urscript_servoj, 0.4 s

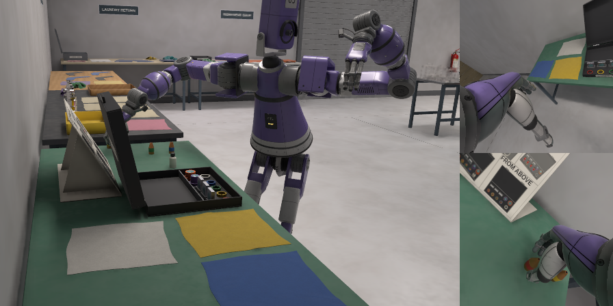R joints 110 119 -109 102 72 -31 25, 274 -625 41, 0 0 -100, 86 -52 0, 43, tips 15 18 125, 24 75 125, 6 75 125, -10 40 66. L joints 40 91 37 121 98 -102 32, 351 364 384, 0 0 -100, -100 0 0, 96, tips 15 12 123, 21 -106 124, 4 -106 125, -13 -107 122. Torso joints 436. Base. Camera 1854 599 556, -88 -38 -27, -41 91 3
servoj([1.9183, 2.0823, -1.9022, 1.7796, 1.2517, -0.5404, 0.4336]) # right
rq_move(142) # right
set_thumb([0.015, 0.018, 0.125]) # right
set_index([0.024, 0.075, 0.125]) # right
set_middle([0.006, 0.075, 0.125]) # right
set_ring([-0.010, 0.040, 0.066]) # right
servoj([0.6928, 1.5840, 0.6395, 2.1106, 1.7076, -1.7720, 0.5595]) # left
rq_move(0) # left
set_thumb([0.015, 0.012, 0.123]) # left
set_index([0.021, -0.106, 0.124]) # left
set_middle([0.004, -0.106, 0.125]) # left
set_ring([-0.013, -0.107, 0.122]) # left
set_torso([0.436])
set_base([0.000, 0.000, 0.0000])

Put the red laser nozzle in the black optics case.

servoj([1.9224, 2.0671, -1.9422, 1.7650, 1.2248, -0.5070, 0.4593]) # right
rq_move(143) # right
set_thumb([0.015, 0.017, 0.125]) # right
servoj([0.6917, 1.5818, 0.6383, 2.1124, 1.7061, -1.7725, 0.5598]) # left
